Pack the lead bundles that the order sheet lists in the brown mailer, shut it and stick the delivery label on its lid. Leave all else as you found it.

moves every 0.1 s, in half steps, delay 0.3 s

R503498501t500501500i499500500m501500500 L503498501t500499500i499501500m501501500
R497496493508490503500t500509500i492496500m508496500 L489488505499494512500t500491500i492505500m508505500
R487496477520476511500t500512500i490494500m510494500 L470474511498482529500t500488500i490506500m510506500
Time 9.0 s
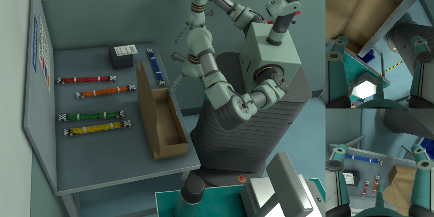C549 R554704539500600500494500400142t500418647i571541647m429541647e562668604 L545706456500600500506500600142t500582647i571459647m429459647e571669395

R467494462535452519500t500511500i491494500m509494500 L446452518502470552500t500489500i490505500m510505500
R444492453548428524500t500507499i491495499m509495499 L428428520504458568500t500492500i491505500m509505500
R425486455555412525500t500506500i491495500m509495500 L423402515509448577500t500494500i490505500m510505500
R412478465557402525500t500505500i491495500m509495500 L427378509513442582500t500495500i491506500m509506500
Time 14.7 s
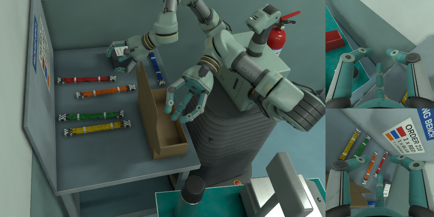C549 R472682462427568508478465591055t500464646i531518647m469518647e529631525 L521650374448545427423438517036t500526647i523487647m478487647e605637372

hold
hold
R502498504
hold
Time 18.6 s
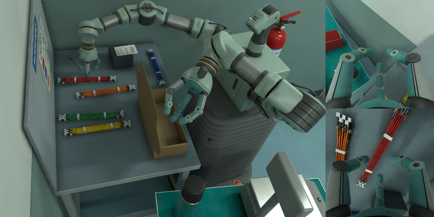C549 R428756521488599498486500599055t500464646i531518647m469518647e499686552 L521650374448545427423438517036t500526647i523487647m478487647e605637372

R500524500
hold
R503508501
hold
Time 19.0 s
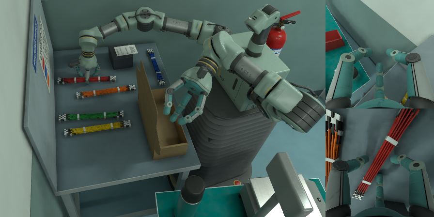C549 R427764521488599498487500599055t500464646i531518647m469518646e498691550 L521650374448545427423438517036t500526647i523487647m478487647e605637372

hold
hold
hold
R503502501t500508500i493496500m506496501
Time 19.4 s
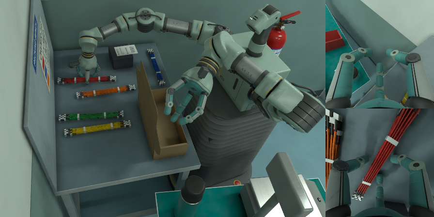C549 R427764521488599498487500599055t500464646i531518647m469518646e498692550 L521650373448545427423438517036t500526647i523487647m478487647e605637372

R501498502t500511500i490494500m509494501
Rt500511500i490494500m509494501
R501500502t500504500i495497500m505497500
Rt500499500i501500500m504497500
R503502501t500506498i493495497m506496498
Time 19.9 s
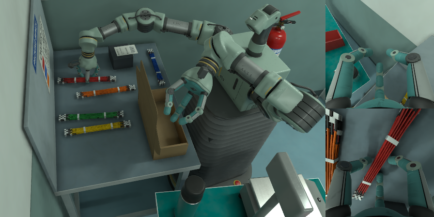C549 R427764521489599498487500599039t500473647i524514647m475515647e498691550 L521650373448545427423438517036t500526647i523487647m478487647e605637372

Rt500517493i480487490m519489491
R504498500t500527487i469482480m529483482
R514476502t500529485i470480479m528481481
R528450505t500529484i480480484m519481486
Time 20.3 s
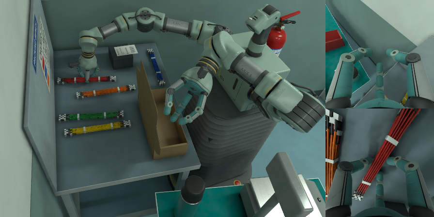C549 R427764521488599498487500599032t500474647i519513646m480513646e498691550 L521650373448545427423438517036t500526647i523487647m478487647e605637372

R560430506500502500500t500526487i492481491m507482492
R588422506500504500500t500524488i497481494m502483495
R617418506498506501500t500523490i501482496m499484497
R636414505498508501500t500522490i503482497m497484498
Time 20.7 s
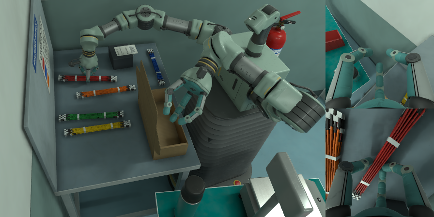C549 R430759521488599498487500599019t500474646i505512641m493512641e499687555 L521651373448545427423438517036t500526647i523487647m478487647e605637372

R644404503498510501500t500521491i505483498m495485499
R645392500498512501500t500520491i507483498m493486499
R640380494498516501500t500520492i507485499m492487500
R634374490498518501500t500519492i508487499m491488500e556428547
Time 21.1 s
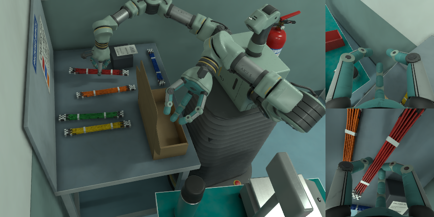C549 R449746522487599498490501600020t500473647i507511642m492511642e507675572 L521650374448545427423438517036t500526647i523487647m478487647e605637372

R633372484498524501500e554428533
R635374479496530500500e552430523
R639386468494540501500t500521491i506486499m494488499
R647402456493550503500t500522491i505485499m494486499
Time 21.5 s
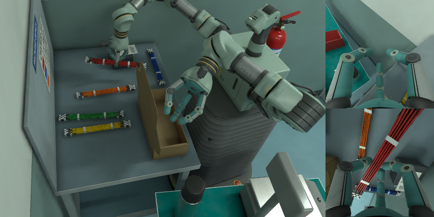C549 R470728521485599498500502600021t500472647i508510642m490510642e517664581 L521650374448545427423438517036t500526647i523487647m478487647e605637372

R650432439491562504500t500523490m495486498
R652468423491572504500i505485498
R643504409489580505500t500522490i506486498m494487498
R629534398487584506500t500521491i506487499m494488499
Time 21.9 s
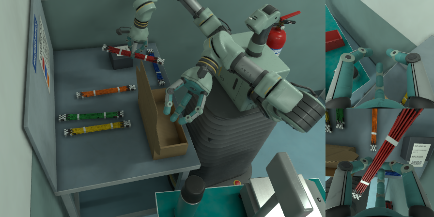C549 R492712515483598498524506597021t500472647i508510643m489510643e523655583 L521650374448545427423438517036t500526647i523487647m478487647e605637372

R613554385487584506500i507487499
R596568371487582506500i506486499e446484322
R576572356487578506500e448494297
R555568344487572506500
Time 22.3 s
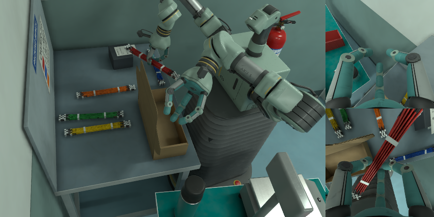C549 R513715500478598501562513577021t500472647i508510643m489510643e519649569 L521650374448545427423438517036t500526647i523487647m478487647e605637372

R533560336489564505500
R513556334491554504500
R498552345493542503500
R491548373493532503500
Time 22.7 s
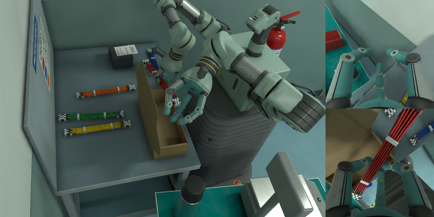C549 R522726476476597505587519546021t500472647i508510643m489510643e512648536 L521651373448545427423438516036t500526647i523487647m478487647e605637372

R487542407495522502500
R491534445496514502500
R494524472
R498512490
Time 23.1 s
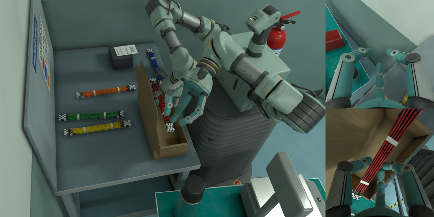C549 R521734454476597507594522527021t500472647i508510643m489510643e512655513 L521651373448545427423438516036t500526647i523487647m478487647e605637372

Ri507487499m494489499
R501500502498500501500
hold
hold
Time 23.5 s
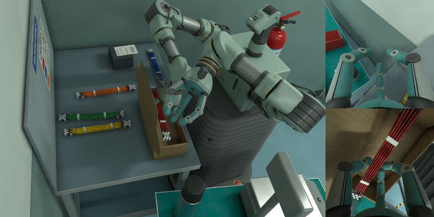C549 R520738450476597507595522524021t500472647i508510643m489510643e512658509 L521651373448545427423438517036t500526647i523487647m478487647e605637372

Rt500522490i506486498m495487499
R499508503
R498534501500496500500i505485498
R496564502t500523490
R496592500502494499500
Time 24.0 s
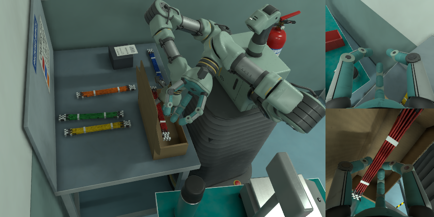C549 R520738450475597506594523524021t500472647i509510643m489510643e511658509 L521651373448545427423438516036t500526647i523487647m478487647e605637372

R494604501
R494600501
R496582502t500522491i506486499
R498556501
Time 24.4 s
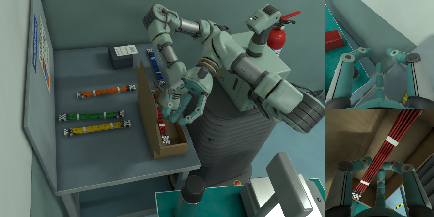C549 R520748450476597506594522526021t500472647i509510643m489510643e509666506 L521651373448545427423438516036t500526647i523487647m478487647e605637372

R499534503499500503500
R501516502t500521491i506487499m494488499
R501506502t500520491m494489499
Ri507488499
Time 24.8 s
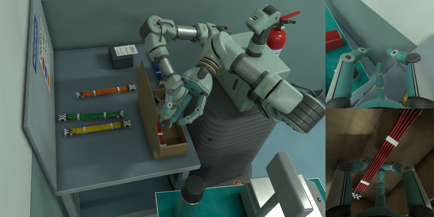C549 R519761450476597507594522527021t500472647i509510643m489510643e507674503 L521651373448545427423438516036t500526647i523487647m478487647e605637372

hold
Rt500521491i506486499m494488500
Rt500523490i505485498m495486499
Rt500513495i502492499m498493499
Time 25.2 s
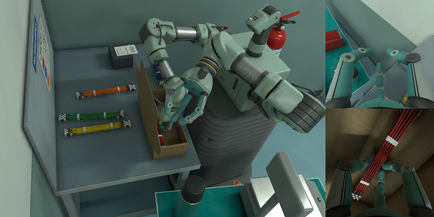C549 R519763450475597506594523527022t500472647i509510643m489510642e507675503 L521651373448545427423438516036t500526647i523487647m478487647e605637372

R502498504t500501500i500499500m500499500
Rt500499500i501501500m499501500
R501496502t500498500i503502500m497502500
R501486502t500497499i505502500m495502500
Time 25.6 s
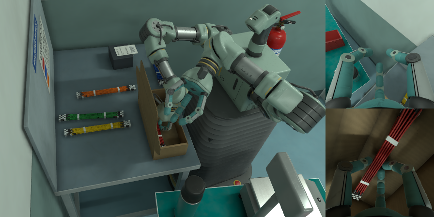C549 R519763450475597506594523527022t500471647i508511643m490510642e507675503 L521651373448545427423438516036t500526647i523487647m478487647e605637372

R503468503t500494499i512505501m490504501
R506442504t500492500i517506503m486505503
R509414505t500497500i515505503m486505503
R511390504i511502502
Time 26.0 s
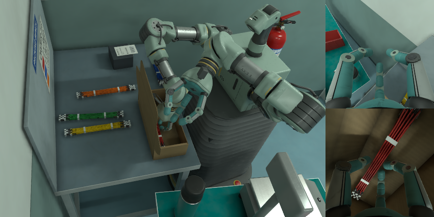C549 R519762450475597506594523527032t500467647i514513643m485513643e507674503 L521651373448545427423438516036t500526647i523487647m478487647e605637372

R511378506i506501501m494502501
R515382518504500498500t500501500m497501501
R522404543511500500500
R529422575521498502500
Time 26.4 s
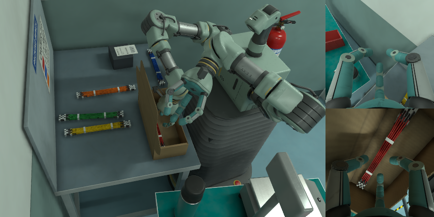C549 R520747450475597506594523527054t500463647i529518646m471518646e509664506 L521651373448545427423438516036t500526647i523487647m478487647e605637372

R535430607526494504500m499500500
R528430634527486501500
R510432653524472496500
R485442656517458488500e509456661
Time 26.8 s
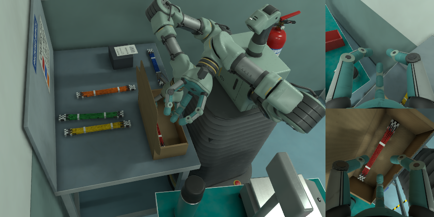C549 R523733459474596514593521529055t500464647i530518646m469518646e513652512 L521651373448545427423438516036t500526647i523487647m478487647e605637372

R461460643505448482500
R445480630493444479500
R439496626483444477500
R443504622479454477500
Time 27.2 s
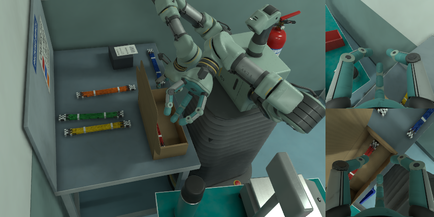C549 R523723482475595518586514548056t500464647i530518646m469518646e515644534 L521651373448545427423438517036t500526647i523487647m478487647e605637372

R459504608480472480500
R478502582484486485500
R492500550
hold
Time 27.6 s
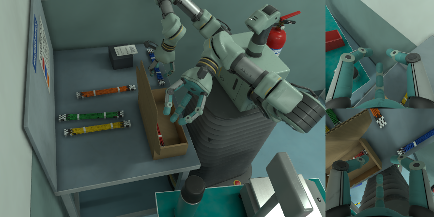C549 R514724501484599503573510568056t500464647i530518646m469518646e516653568 L521650373448545427423438517036t500526647i523487647m478487647e605637372

hold
hold
hold
hold
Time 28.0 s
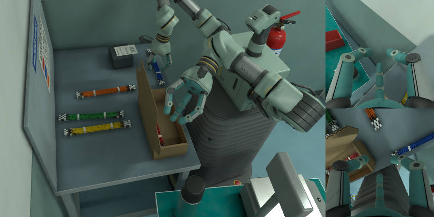C549 R513724507488599499571510569056t500464647i530518646m469518646e518657578 L521650374448545427423438517036t500526647i523487647m478487647e605637372

R503494501 L503494501
R502482499e501482497 L503482501e496486500
R502470499e499468498 L503470501e496474500
R502462499e499462498 L503462501e495464498
R503470501e497472499 L504470500e495472498
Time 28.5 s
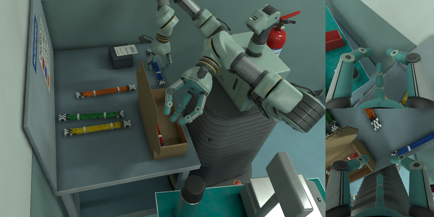C549 R513723507488599499572509569056t500464647i530518646m469518646e518657578 L521650373448545427423438517036t500526647i523487647m478487647e605637372

Re497486499
hold
hold
hold
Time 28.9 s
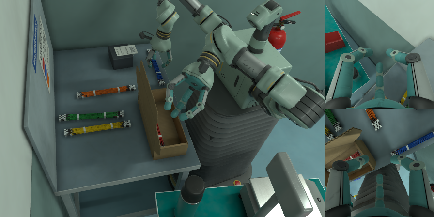C549 R513719507488599499572510569056t500464647i530518646m469518646e518652577 L521645373448545427423438517036t500526647i523487647m478487647e605632372

L503496501
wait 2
B497504505
B490515519
B482528535
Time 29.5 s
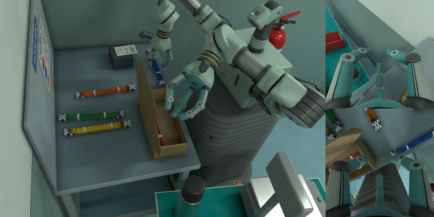C549 R512718507488599499572509569056t500464647i530518646m469518646e519651578 L521645373448545427423438517036t500526647i523487647m478487647e605632372

R515492489 B475539548
R516492486501500502500 B471543553
B472541551
B479532540
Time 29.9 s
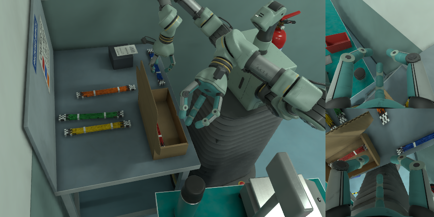C549 R520719492489599497565509575056t500464647i530518646m469518646e521651561 L540645359455545423422438510036t500526647i523487647m478487647e626632364

B488518523
hold
R485504511
hold
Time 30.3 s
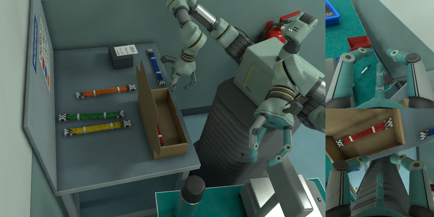C549 R538718469488599497556510582056t500464647i530518646m469518646e527652541 L574645340463545419422437500036t500526647i523487647m478487647e653632358

hold
hold
hold
hold
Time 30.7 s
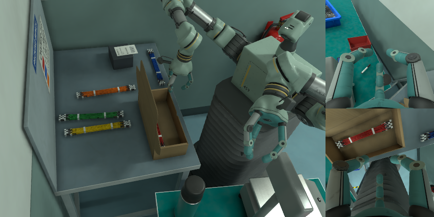C549 R534719471489599496556509582056t500464647i530518646m469518646e526652541 L569645342464545418421439501036t500526647i523487647m478487647e653632358

hold
hold
hold
hold
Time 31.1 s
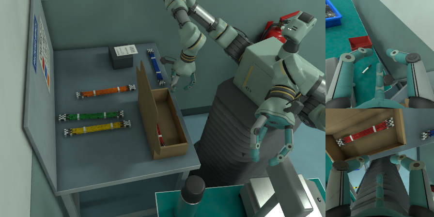C549 R536718470489599496556510582056t500464647i530518646m469518646e527652541 L571645341464545418422438500036t500526647i523487647m478487647e654632357

hold
hold
R487486524500492500500
R468474550502482499500
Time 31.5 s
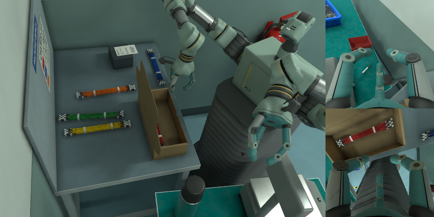C549 R535718470489599496556510582056t500464647i530518646m469518646e527652541 L571645341464545418421438500036t500526647i523487647m478487647e653632358

R440458586503472497500
R420446611505462496500
R400442624505456496500
R388444627505452496500
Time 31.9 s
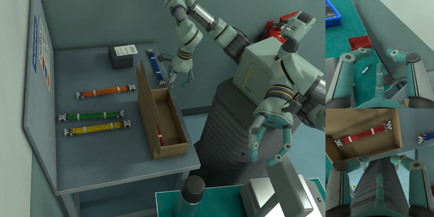C549 R531716476490599496550509586056t500464647i530518646m469518646e529653548 L571645341464545418421438500036t500526647i523487647m478487647e653632358

R375452622505452496500e527540569
R364462612506450495500e511534539
R350478592506450495500e493520503
R340500568507448497500e473510470
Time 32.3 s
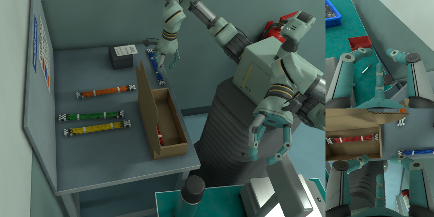C549 R514707495493600495528506596056t500464647i530518646m469518646e536659565 L571645342464545418421438501036t500526647i523487647m478487647e653632358

R339532533507452497500e455508439
R344566500508456499500e440512415
R355596480506462499500
R364616471504468500500
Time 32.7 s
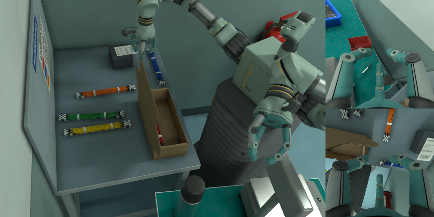C549 R490706507498600496501504600056t500464647i530518646m469518646e533662564 L571645342464545418421438501036t500526647i523487647m478487647e653632358

R374630474503474501500
R385634478503478501500
R407624483503482501500
R431608487501486502500
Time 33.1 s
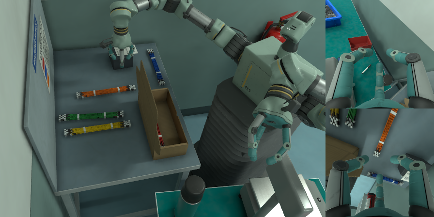C549 R468722505500600499483501598056t500464647i530518646m469518646e523667549 L571645342464545418421438500036t500526647i523487647m478487647e653632357

R456580491501490502500
R477554493
R491528495
hold
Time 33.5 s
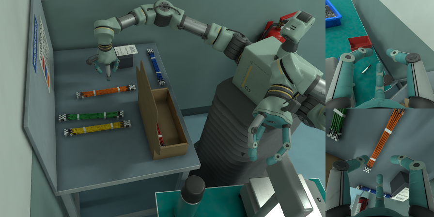C549 R454740503501600500474500597056t500464647i530518646m469518646e516676537 L571645342464545418421438500036t500526647i523487647m478487647e654632358

hold
hold
hold
hold
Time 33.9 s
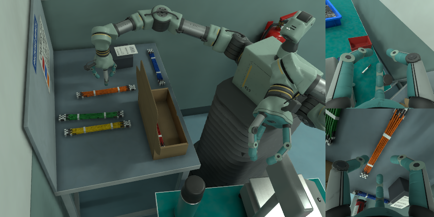C549 R453744502500600500473500596056t500464647i530518646m469518646e515679536 L571645342464545418421438500036t500526647i523487647m478487647e654632358

hold
R505496498
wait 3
R505518498
R505542498
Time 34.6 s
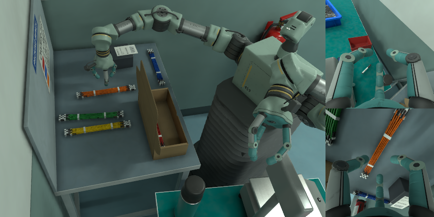C549 R453744502500600500473500596056t500464647i530518646m469518646e515679536 L571645342464545418421438500036t500526647i523487647m478487647e654632358

R507570497500498500500
R505584498
R505580498
R504568498
R504548498
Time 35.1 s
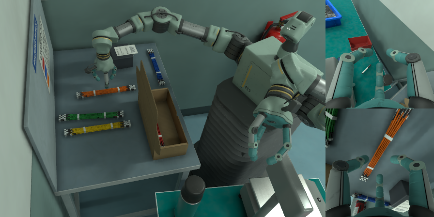C549 R453751501500600500473500596056t500464647i530518646m469518646e515683536 L571645342464545418421438501036t500526647i523487647m478487647e654632358

R504532500
R504518500
R504506498
hold
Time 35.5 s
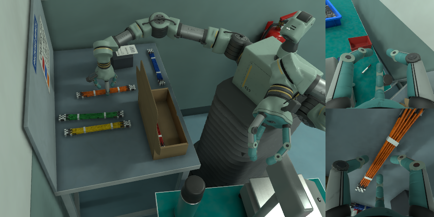C549 R454762501500600500472500596056t500464647i530518646m469518646e514689535 L571645342464545418421438500036t500526647i523487647m478487647e654632358

hold
R504498500t500505500i497498500m503498500
Rt500512500i491494500m510494500
Rt500512500i491494501m507496501
R502498499t500506500i492495500m497501500
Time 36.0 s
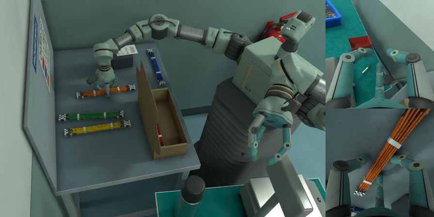C549 R454764501500600500473500596055t500464647i530518646m469518646e514689535 L571645342464545418421438501036t500526647i523487647m478487647e654632358

Rt500501500
Rt500508497i492494496m509494497
R504500500t500518492i480487489m525486490
R507496501500502500500t500527486i470481480m534480481
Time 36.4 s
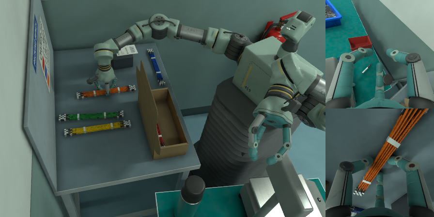C549 R454764501500600500472500596042t500474647i524515647m472516647e514689535 L571645342464545418421438500036t500526647i523487647m478487647e654632358

R518474510500506500500t500529485i471480479m530481480
R534450522500512500500t500528485i479481484m521482485
R567432547500522500500t500526487i490483491m510483492
R598426572500530500500t500524489i495484495m504484495
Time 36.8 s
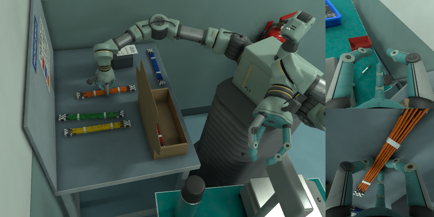C549 R454765501500600500473500596022t500475646i509513642m490513642e514689536 L571645342464545418421438500036t500526647i523487647m478487647e654632358

R624424591500536500500t500521490i498484496m501485496
R635424595500540500500t500519491i501485497m498486497
R637414590500544500500t500517492i504486498m495487499
R638406576500550500500t500517493i506488499m494489500
